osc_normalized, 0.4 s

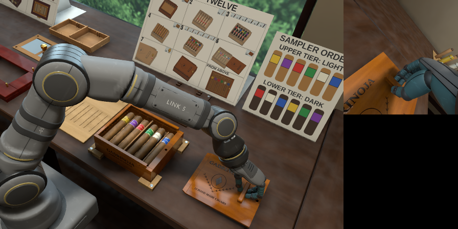R 357 -417 25, 0 0 -100, 2 -100 0, 8, tips 13 29 104, 20 49 105, 6 49 105. Base. Camera -89 -425 656, 63 33 -71, 53 -85 8

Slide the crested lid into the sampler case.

[-0.116, 0.342, 0.273, -0.060, 0.003, -0.033, 1.00, 0.000, 0.000, 0.000, 0.000, 0.000, 0.000, 0.000, 0.000, 0.000, 0.000, 0.000, 0.000]
